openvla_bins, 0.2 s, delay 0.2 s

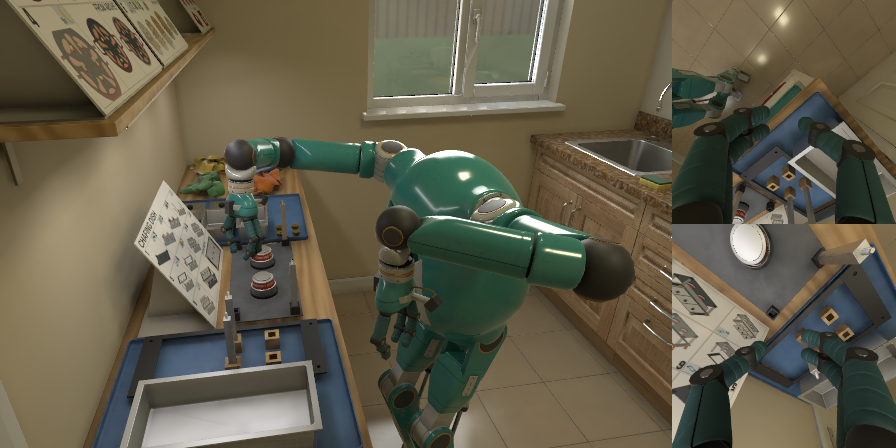R -232 64 1181, -5 95 30, 81 21 -54, 38, tips 0 -28 145, 12 27 147, -12 27 147. L 104 218 873, 2 90 43, -62 34 -70, 31, tips 0 25 145, 12 -24 147, -12 -24 147. Base. Camera 775, -1 -90 -43

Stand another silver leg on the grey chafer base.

124 143 105 127 127 130 76 128 128 128 128 128 128 128 128 128 128 128 128 128 128 128 63 128 128 128 128 128 128 128 128 128 128 128 128
